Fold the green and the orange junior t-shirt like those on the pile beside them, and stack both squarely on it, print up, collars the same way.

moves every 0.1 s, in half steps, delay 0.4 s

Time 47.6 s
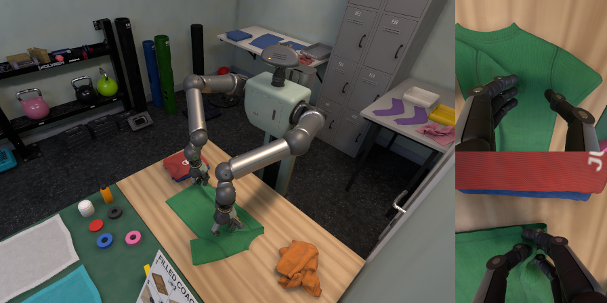C541 R473745472514598514573480565001t500494645i523495644m500513648r477497645e465641532 L503736400500600500425500433045t500532645i523470647m500470647r477470646e568644435

hold
R504500505
R508502510
R512502512
R514502516498500499500
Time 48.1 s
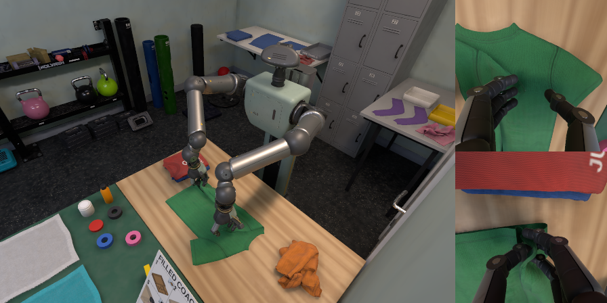C541 R473745472514598515573479565001t500494645i523495644m500513648r477497645e465641531 L503736400500600500425500433045t500532645i523470647m500470647r477470646e568644435

R514502516
R512500515
R510500511
R507500507
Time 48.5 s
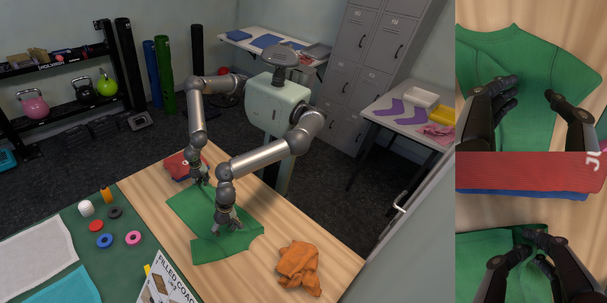C541 R475746474515598515573479565001t500494645i523495644m500513648r477496645e464641533 L503736400500600500425500433045t500532645i523470647m500470647r477470646e568644435

R504500505
hold
hold
Rt500510495r500499500
